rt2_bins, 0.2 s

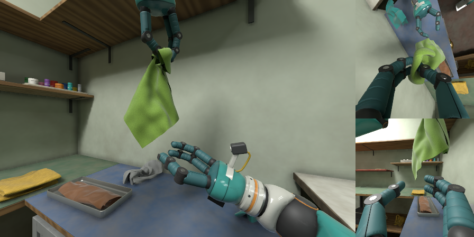R 432 172 1039, -12 92 37, 99 10 6, 39, tips 0 -29 145, 12 28 147, -12 27 147. L 456 203 1272, 35 0 -94, -81 50 -30, 0, tips 0 9 147, 12 -9 148, -12 -8 147. Base. Head 26 0. Camera 189 39 1116, 90 43 0, 43 -90 0

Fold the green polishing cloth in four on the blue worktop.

0 128 144 133 129 127 130 175 128 128 128 128 128 128 128 128 128 128 128 128 128 128 128 255 128 128 128 128 128 128 128 128 128 128 128 128 128 128
